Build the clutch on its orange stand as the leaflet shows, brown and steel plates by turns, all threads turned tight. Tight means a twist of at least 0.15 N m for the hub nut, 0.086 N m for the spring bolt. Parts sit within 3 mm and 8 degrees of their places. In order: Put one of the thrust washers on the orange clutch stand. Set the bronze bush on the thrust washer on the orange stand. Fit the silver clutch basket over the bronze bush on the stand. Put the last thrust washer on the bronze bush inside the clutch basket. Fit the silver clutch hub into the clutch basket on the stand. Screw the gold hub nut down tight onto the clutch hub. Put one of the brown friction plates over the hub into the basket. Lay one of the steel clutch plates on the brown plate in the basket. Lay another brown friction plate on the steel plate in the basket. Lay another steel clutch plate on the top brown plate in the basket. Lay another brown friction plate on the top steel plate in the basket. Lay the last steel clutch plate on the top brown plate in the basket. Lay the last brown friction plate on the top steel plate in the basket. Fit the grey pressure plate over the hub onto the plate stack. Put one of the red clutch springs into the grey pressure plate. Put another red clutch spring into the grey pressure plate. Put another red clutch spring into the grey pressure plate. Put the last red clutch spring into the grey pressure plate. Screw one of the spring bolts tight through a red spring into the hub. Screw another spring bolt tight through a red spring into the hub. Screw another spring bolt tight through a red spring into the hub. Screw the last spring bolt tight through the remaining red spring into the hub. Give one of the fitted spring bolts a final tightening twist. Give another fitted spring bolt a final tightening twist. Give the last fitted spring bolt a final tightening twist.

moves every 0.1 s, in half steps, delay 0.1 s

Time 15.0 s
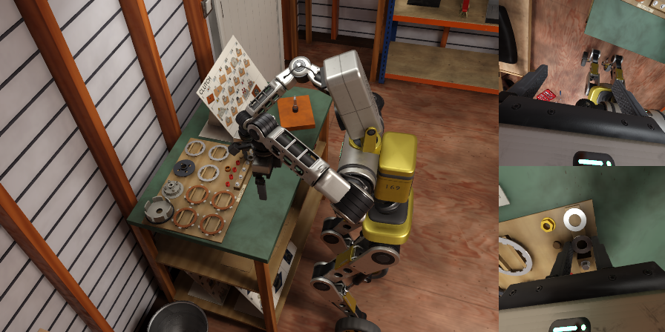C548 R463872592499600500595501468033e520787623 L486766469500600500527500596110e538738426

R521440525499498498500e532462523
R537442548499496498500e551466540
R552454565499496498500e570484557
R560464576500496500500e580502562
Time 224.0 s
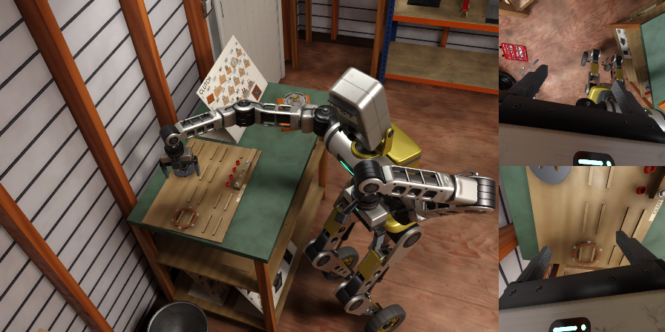C548 R399844539500600500600500506110e461799575 L550766422500600500449500586110e616739429

B500500547
B500500533
R499500503 L498500501 B500500516
R499500505500502500500 L496500500
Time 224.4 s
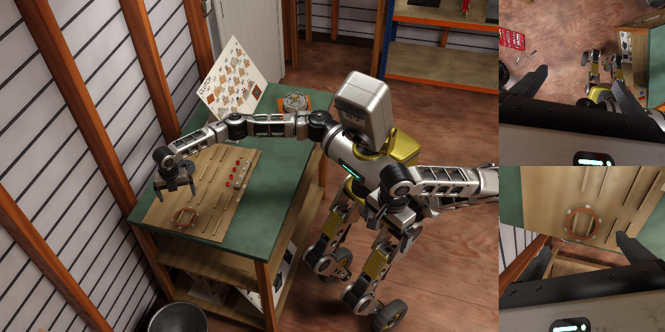C548 R398844520500600500599500517110e456799562 L560766420500600500440500580110e625739434

hold
hold
hold
R502530499
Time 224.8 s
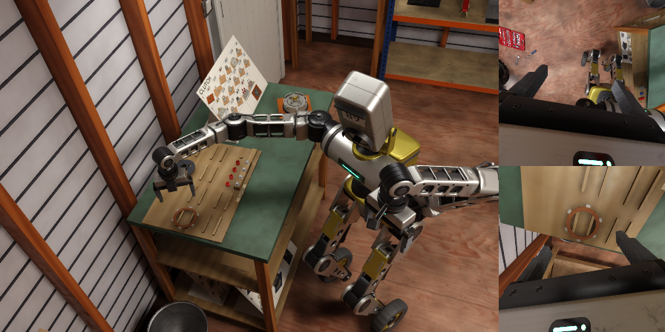C548 R398844522500600500599500516110e456799563 L560766420500600500440500580110e625739434

R501562497
R501578497
R501578497
R501570497
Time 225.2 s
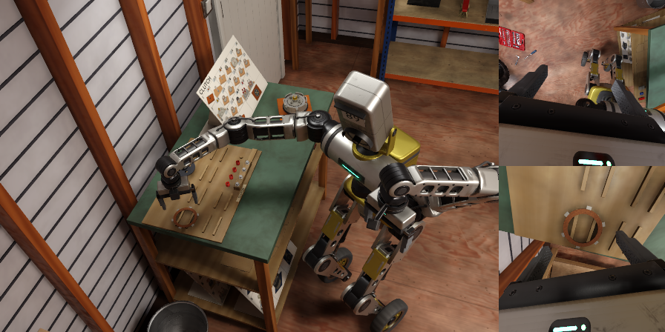C548 R398860521500600500599500516110e456806563 L560766420500600500440500580110e625739434

R501558497
R500542500
R500530500
R500516500
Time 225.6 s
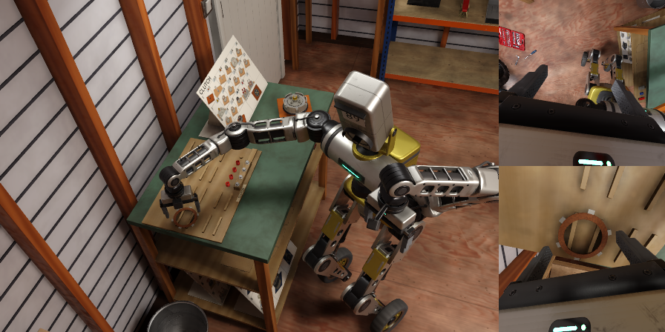C548 R398870521500600500599500516110e457810562 L560766420500600500440500580110e625739434

hold
hold
R502512499500496500500
R503522498500494500500
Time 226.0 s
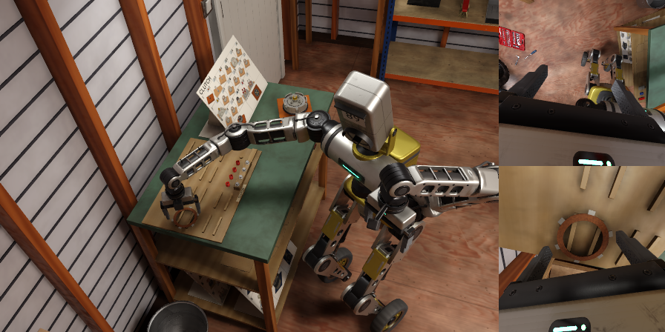C548 R398871521500600500599500517110e457811562 L560766420500600500440500580110e625739434

R503522498
R502516499
R499510498
hold
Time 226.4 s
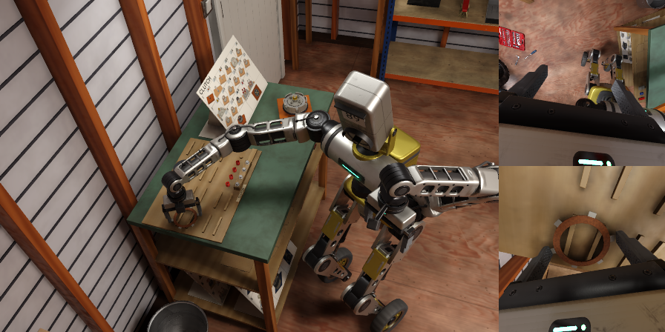C548 R399875520500600500598500518110e457813561 L560766420500600500440500580110e625739434

R500500500
hold
R500500500500500500497
R500500500500500500496
hold
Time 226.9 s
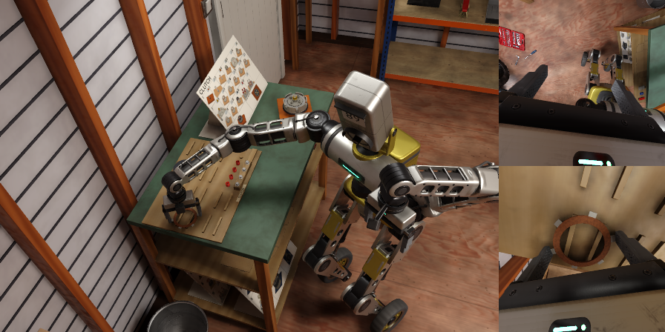C548 R399875520500600500598500519107e457813561 L560766420500600500440500580110e625739434

hold
R500496500
R501478502
R504456507e498472520
R518444527500504500500e501468550
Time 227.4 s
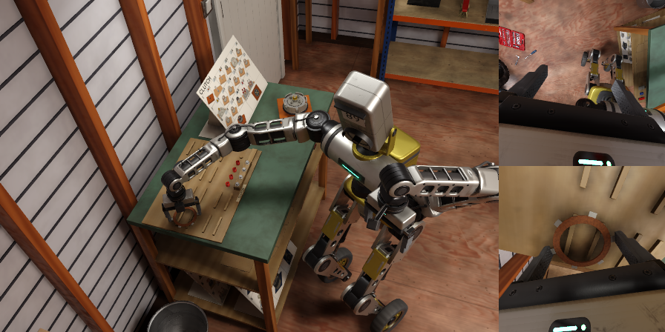C548 R399870521500600500598500519107e457810563 L560766420500600500440500580110e625739434

R534444550500506500500
R547456570500506500500
R554470582500506500500
R560478588499506498500
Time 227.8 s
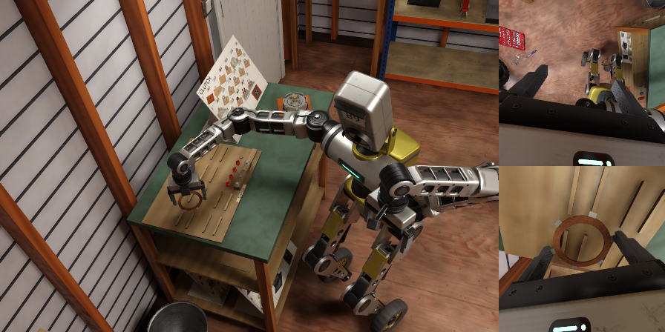C548 R408861535499600500599501514107e461806584 L560766420500600500440500580110e625739434

R560480588499506498500
R558482589501506497500
R560482588501506497500
R560482588500506500500
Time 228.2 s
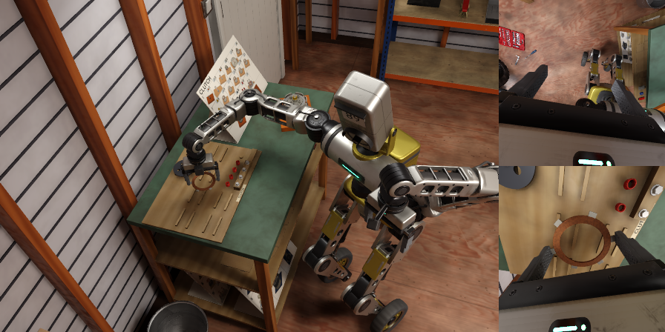C548 R421856555500600500600500509107e473802605 L560766420500600500440500580110e625739434

R558482589500506500500
R558480589499506498500
R560482588501506497500
R560482588502506499500e582482550
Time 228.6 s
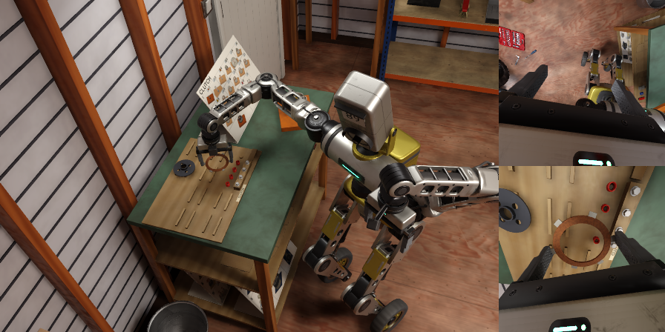C548 R434852575500600500600500505107e491797620 L560766420500600500440500580110e625739434

R557482587500506500500e588486544
R557482587499506498500e588488537
R559480586499506498500e592488530
R557480587500506500500e592488523
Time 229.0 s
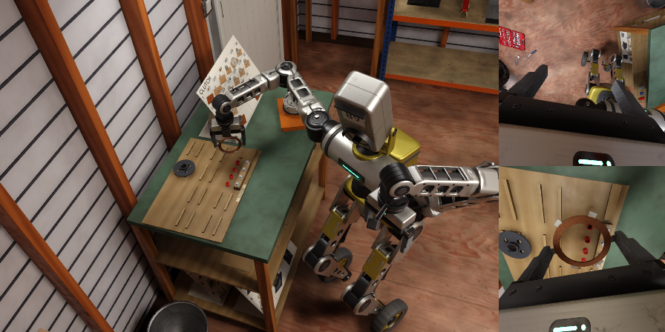C548 R447848594500600500600500500107e511794628 L560766420500600500440500580110e625739434

R558482589502506499500e588492516
R557482587501506497500
R555482583499506498500
R551484577500506500500
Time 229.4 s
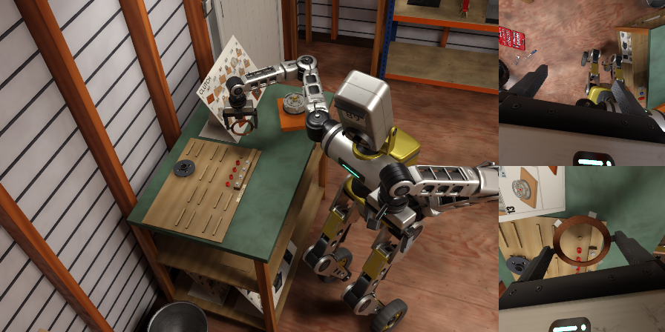C548 R459844614500600500600500495107e529792631 L560766420500600500440500580110e625739434

R545486566500506500500
R537488555502504499500e542502496
R531490545502504499500
R522492534
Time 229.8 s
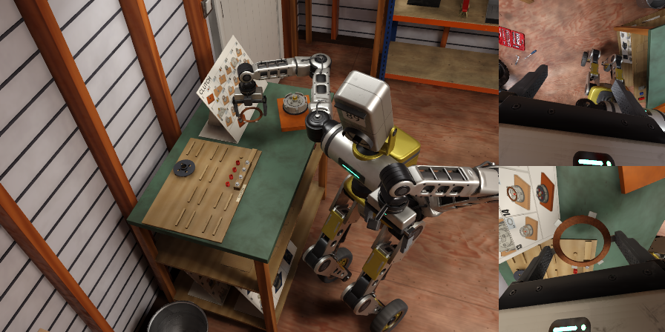C548 R468842626500600500600500492107e540792630 L560766420500600500440500580110e625739434

R517494525
hold
R502500503
hold
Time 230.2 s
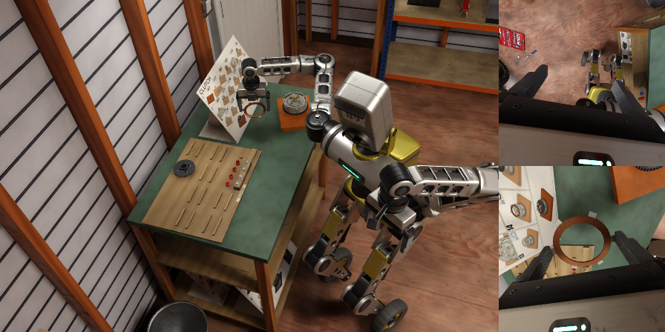C548 R470841630501600500600500492107e542792630 L560766420500600500440500580110e625739434

R500500500
B500500499
B500500490
B500500475
R501500502 L498500501 B500500459
B500500446
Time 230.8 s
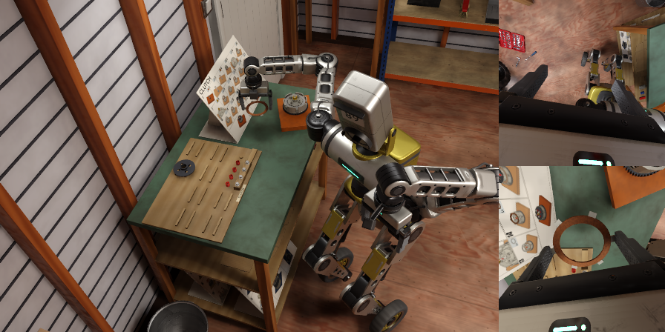C548 R476841635501600500599499486107e550792632 L555766420500600500445500583110e618739431

R501500502 B500500437
B500500435
B500500438
B500500446
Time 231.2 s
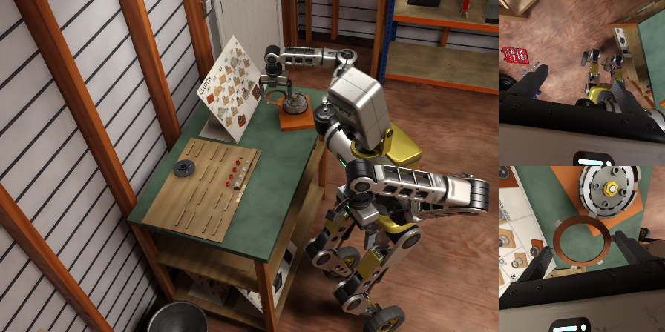C548 R500841652501600500595500468107e572792634 L536766426500600500461500592110e600739424

B500500458
B500500475
R499500498
L502500499
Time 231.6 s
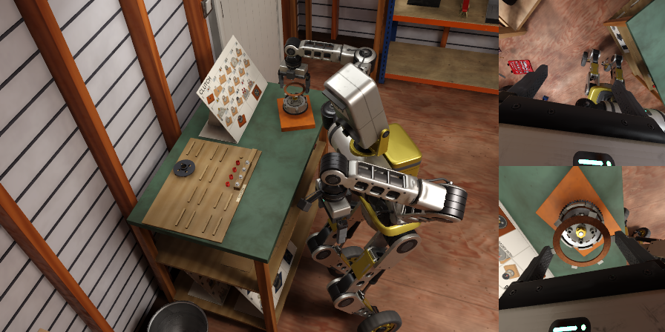C548 R515841659500600500591500458107e582792634 L526766431500600500472500596110e592739422

R497500499
hold
R500500500
hold
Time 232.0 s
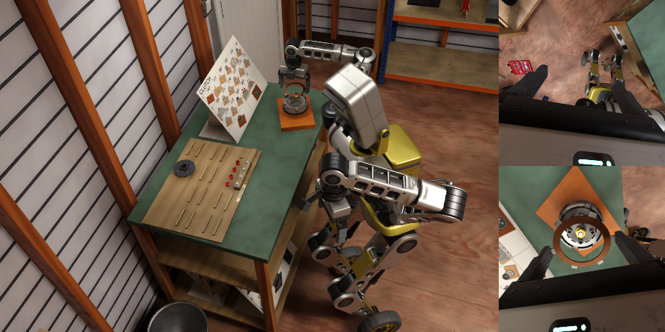C548 R514841658501600500591499458107e581792634 L526766431500600500471500596110e592739422

hold
R500518500
R498536501
R498536501
R500528500
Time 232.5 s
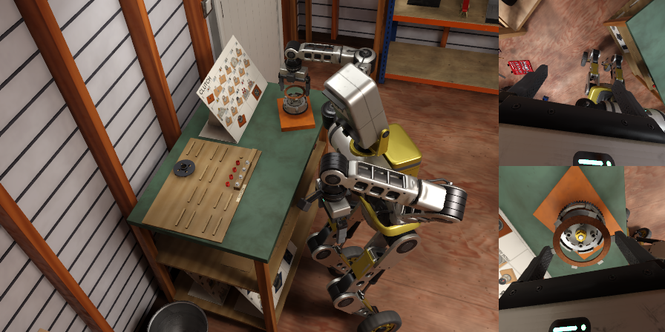C548 R514847659501600500591499458107e581793634 L526766431500600500471500596110e592739422

R500514500
R500504500
hold
hold
R501516502
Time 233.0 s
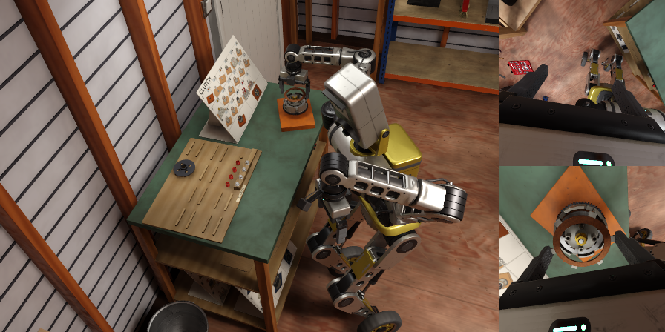C548 R514849658501600500591500458107e581793634 L526766431500600500471500596110e592739422

R501530502
R501530502
R500522500
R500512500
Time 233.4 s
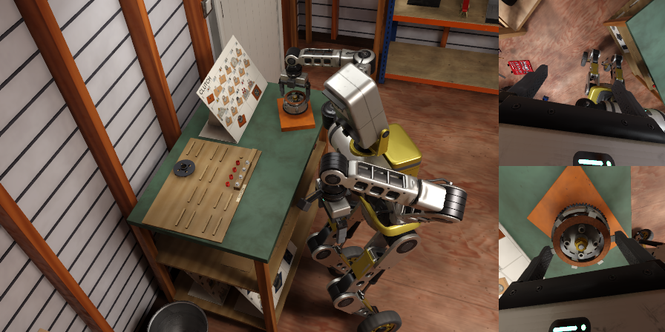C548 R514854659501600500591499458107e581795635 L526766431500600500471500596110e592739422

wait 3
R500500500
R498502501
R498504501
R500508500
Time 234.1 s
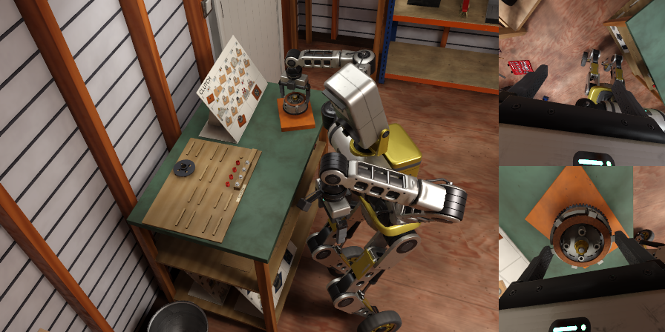C548 R514855659500600500591500458107e581795635 L526766431500600500471500596110e592739422

R500510500
R500510500
R500508500
hold
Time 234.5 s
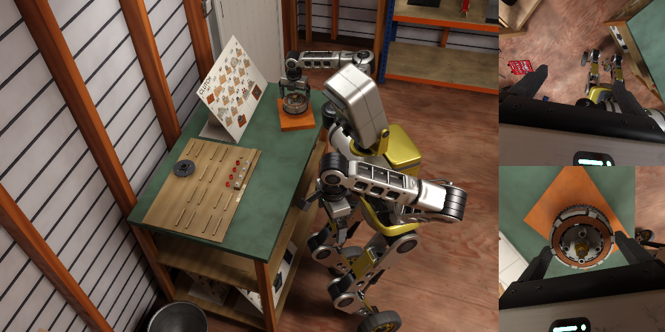C548 R514858659500600500591500458107e581795635 L526766431500600500471500596110e592739422

hold
hold
R500500500500500500503
hold
R500488500
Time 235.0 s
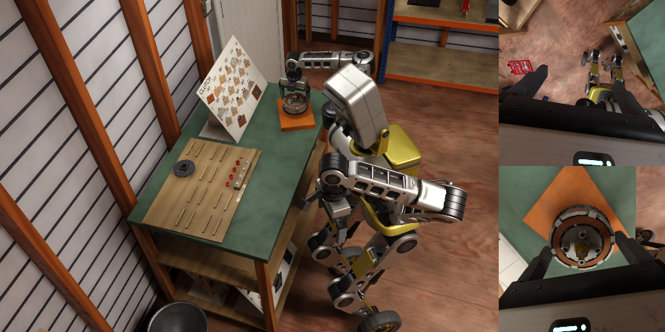C548 R514858659500600500591500458110e581795635 L526766431500600500471500596110e592739422

R500468500e503496498
R500454500e503496498
R499454498
R500464500
